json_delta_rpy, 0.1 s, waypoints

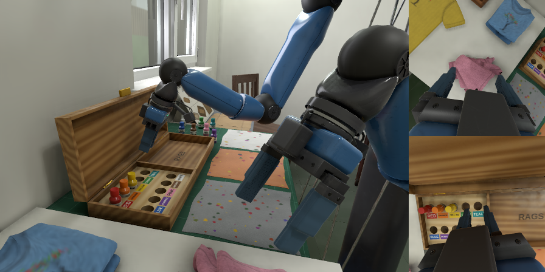R 600 -218 114, 32 -13 -94, -39 -92 0, 31. L 501 260 195, 52 0 -85, -1 -100 0, 94. Base. Camera 670 500 391, -30 -90 -33, -95 31 4

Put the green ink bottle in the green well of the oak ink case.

{"right": {"position": {"x": -30.9, "y": -45.6, "z": -1.0}, "rotation": {"roll": 0.1, "pitch": 0.3, "yaw": 2.7}}, "left": {"position": {"x": -0.1, "y": 0.1, "z": 0.5}}, "base": {"forward": 0.2, "left": 0.0, "turn_left": 0.0}}
